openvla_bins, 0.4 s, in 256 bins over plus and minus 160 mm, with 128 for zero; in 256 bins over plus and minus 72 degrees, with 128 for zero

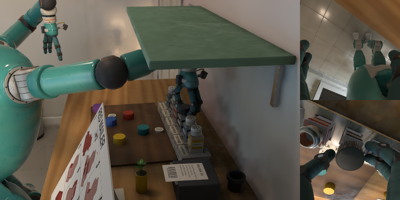R 126 32 1180, -1 92 40, 57 33 -75, 48, tips 0 -33 145, 12 32 146, -12 32 146. L -451 -216 1567, 0 92 40, 61 32 -73, 126, tips 0 75 145, 12 -74 147, -12 -74 147. Base. Camera 617, 0 -92 -40

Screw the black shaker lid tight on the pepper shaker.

128 129 128 129 55 96 98 128 128 128 128 128 128 128 128 128 128 128 128 128 128 128 255 128 128 128 128 128 128 128 128 128 128 128 128
